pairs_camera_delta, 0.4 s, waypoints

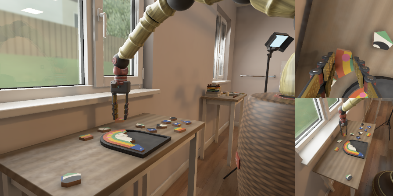R -138 91 1017, -2 99 14, 98 5 -19, 38. Camera 289, 2 -99 -13

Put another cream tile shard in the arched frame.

position x=+35 y=+0 z=-56 rotation rx=-0.8 ry=+37.9 rz=+5.0 grip=-6
